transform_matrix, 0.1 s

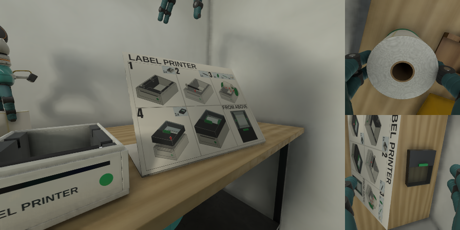R 604 34 385, 22 23 -95, 65 69 32, 126, tips 0 -75 146, 12 74 147, -12 74 147. L 548 556 94, 6 -3 -100, -48 -88 0, 80, tips 0 50 146, 12 -47 147, -12 -48 147. Base. Head 6 7. Camera 184 9 146, 99 10 -12, 10 -100 0
right matrix: -0.725 0.651 0.224 0.604 0.689 0.689 0.227 0.034 -0.007 0.319 -0.948 0.385; gripper: 0.126; thumb: 0.000 -0.075 0.146; index: 0.012 0.074 0.147; middle: -0.012 0.074 0.147
left matrix: 0.876 -0.479 0.064 0.548 -0.478 -0.878 -0.032 0.556 0.071 -0.003 -0.997 0.094; gripper: 0.080; thumb: 0.000 0.050 0.146; index: 0.012 -0.047 0.147; middle: -0.012 -0.048 0.147
base: 0.000 0.000 0.000
head: 0.099 0.121

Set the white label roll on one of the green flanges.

right matrix: -0.725 0.651 0.224 0.603 0.689 0.689 0.226 0.034 -0.007 0.319 -0.948 0.385
left matrix: 0.876 -0.478 0.062 0.529 -0.477 -0.878 -0.032 0.568 0.070 -0.001 -0.998 0.093; gripper: 0.066; thumb: 0.000 0.020 0.142; index: 0.012 -0.023 0.144; middle: -0.012 -0.025 0.145
head: 0.096 0.121
